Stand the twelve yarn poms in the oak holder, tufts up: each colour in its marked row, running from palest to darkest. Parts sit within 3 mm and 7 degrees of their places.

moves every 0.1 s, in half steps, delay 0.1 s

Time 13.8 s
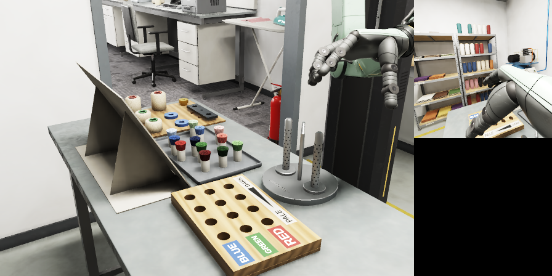C523 R568551423461561431409461516115t519487648i527625649m505626650r484626645e603566538

hold
Rm500498500
Ri497500500m500477498r500488501
Ri495500500m501448482r500451492
Ri494500499m502437455r502431465
Ri495500499m502457451r503444438
Rm502483467r504476447
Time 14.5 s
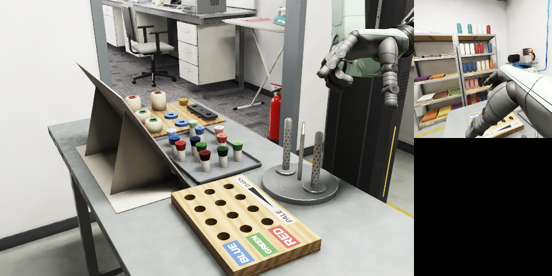C523 R568551423461561431409461516085t519487647i521622650m506561616r484560621e603566538

hold
Rm500498492r500499493
Ri500501500m500499494r500500498
R493502507501498499500t500503501i500498500m500500496
R482502516504496499500t500507501i500494500
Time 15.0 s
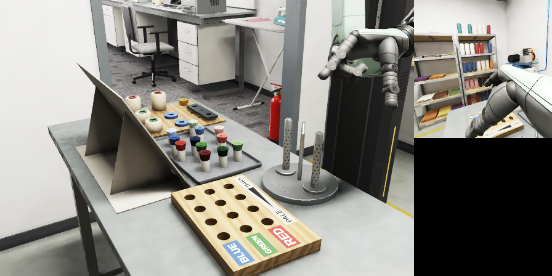C523 R568551423462562431409461516080t520487648i520620650m508552590r487548580e603566538

R465506530508494497500t500510501i500492500
R448510545514490494500t500510500i500491499
R436510555520486494500t500510500i500491500
R428512561524484492500t500510500i500490500
R428514561525482494500t500511500i500490500
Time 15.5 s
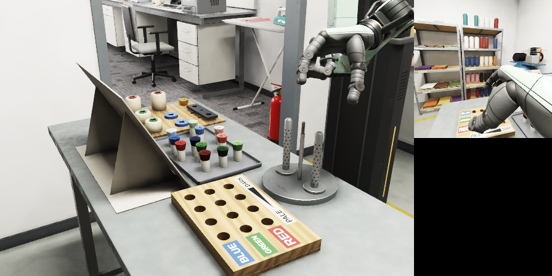C523 R558553432470570436407464504060t520501649i520607650m508552589r487549580e600567547

R432514559527482495500t500511500i500489500
R435512556528482497500t500511500i500490500
R436514552530482498500t500510500i500495500
R439514549528482499500t500510500i500495500
R440514548528482502500t500501500i500495500
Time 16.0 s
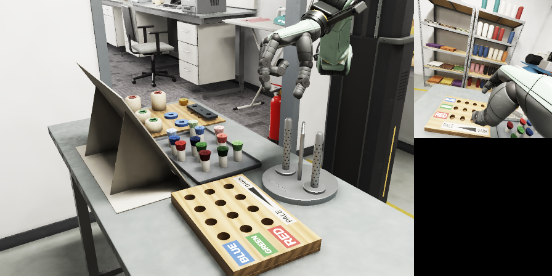C523 R538558450485588454407471476034t520519649i520592650m508552589r487549580e598568554

R443514548528482502500t501511498i502483497m500500497r500500497
R444516546530482504500t500501500i500499500m500500501r500499500
R444518546531480505500t500503500i500499500m500500501r500500501
R444518546530480507500t499498501i498507501
R446520545528482508500i499503500
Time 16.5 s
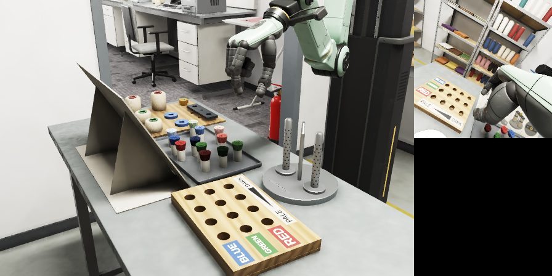C523 R522563464489597477415479451024t520525649i520584650m508552589r487548580e594567550

R446520545527482509500
R447522546527482509500
R449524548527482512500
R447528546527482512500
R447530546526480514500
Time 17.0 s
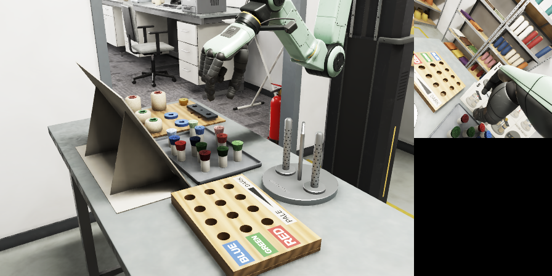C523 R507570478482598500427487433026t519525649i520587650m508552589r487549580e589567548

R446532550524480515500
R446536553523482517500
R442542555523482519500
R440550556523482519500
R444558555519482518500
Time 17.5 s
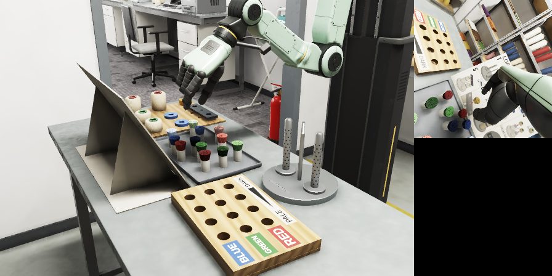C523 R490580493466592517443494418026t519525649i520587650m508552589r487549580e588567551

R447566552516484515500
R454572545510490513500
R465572533
R481560520
R492544509
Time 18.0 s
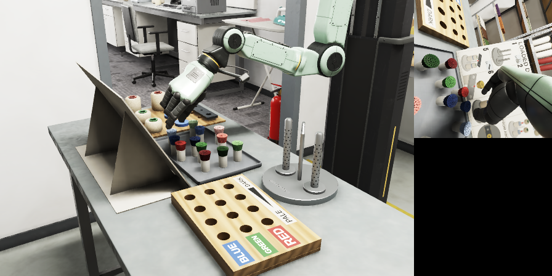C523 R477598505455586522452498412026t519525649i520587650m508552589r487549580e590567554

R497526503
R500510500
hold
hold
hold
R500510508t500504500i500499501
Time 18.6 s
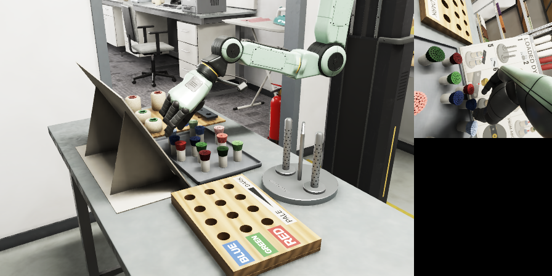C523 R476603506455586522452497413026t519525649i520587650m508552589r487549580e591567555

R499518516t500507500i500496501
R499522513i500495500
R499520504t500506500i501493500
R500522500t500505500i501493500
R500522500t500505500i501494500
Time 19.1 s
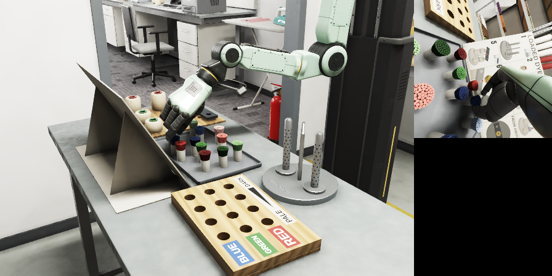C523 R476607508455586522451497413016t519532649i520582650m508552589r487549580e592568556

R500518500t500501499i500497499
R500512500t501505498i501493498m500500499r500500499
R500504500t501508498i501492498m500500496r500500496
Rt501505499i500496499
R500498500m500500496r500500496
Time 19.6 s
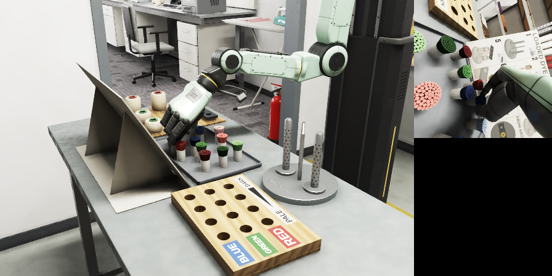C523 R476611508455586522451497413012t519534648i521577650m508552589r487549579e593568556

R500492500t501504499m500500496r500500497
R500478500m500500496r500500497
R499460499i500497499m500500497r500501497
R501440493
R507424481i500496499m500500498
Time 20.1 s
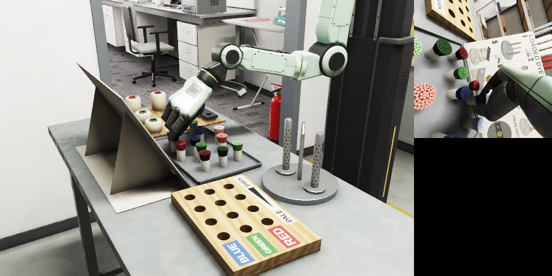C523 R476607508455586522452497413009t520536648i521577650m508553581r487549573e592568556

R515424456r500501499
R520436430501500499500t501505499i501495499m500501498r500501498
R525454413501492499500t501506499i501494499m500501498
R527472406501484499500t500505499i500495499m500501498r499501498
R524484406500474500500t500503499i500496499m500500499
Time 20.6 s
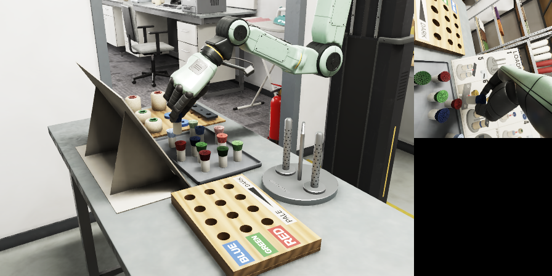C523 R481589494454586521454497411009t520537648i521576650m508554579r487551570e587567551

R524494409499468499500t500504499i501495499
R522500413499464499500t501506499i501494499
R520504416499464499500t501507498i501493498m500500499r500500499
R518508418497464500500t501508498i501492498
R517514416497464500500t501509498i501491498m500500499
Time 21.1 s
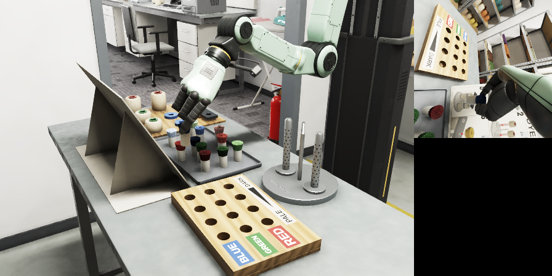C523 R486587471450586510478498403009t520537648i521576650m508554577r486552569e581565544

R518518412499464499500
R518520406499468499500t501510498i502490497
R518526403499480499500i502489497
R519534405497490500500
R520540413
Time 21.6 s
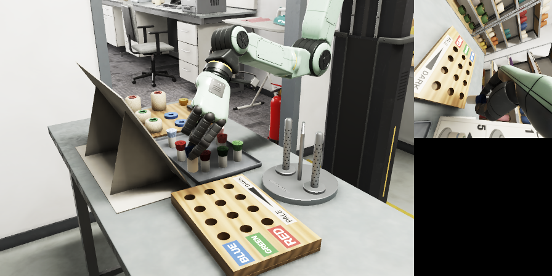C523 R492592443450586494509498400009t520537648i521575650m508554576r486552568e574561534

R517542430
R511538457
R503532483
R500518497
Rt501509498i501492498m500501499
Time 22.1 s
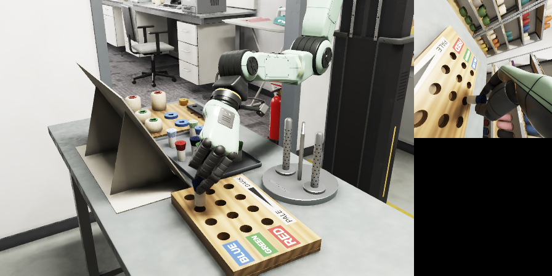C523 R496602427450586493510498401008t520537648i521575650m508554576r486552568e572559526

Rt501508498i500493498
Rt501504499i500496499m500500501
Rm500499502r500499501
Rm500499503r500499502
hold
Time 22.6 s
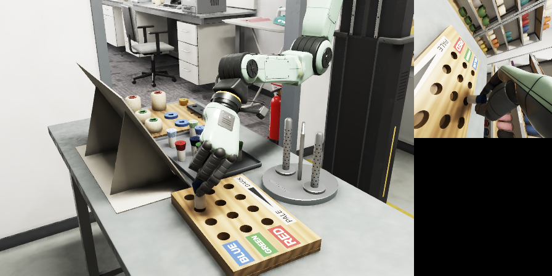C523 R496603427450586492510497401009t520537648i521576650m508554577r486551568e572559527

R500500500
R500500500503500500500
R499502501510500501500
R499504501514500503500
R500504500510500501500
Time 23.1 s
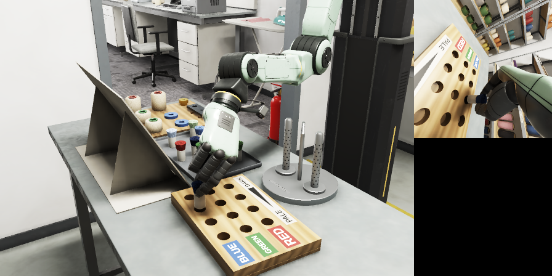C523 R496603427449586496511502401009t520537648i521576650m508553579r486551570e572558526

R500506500
R499508501
R499510501
R500510500
R500510500
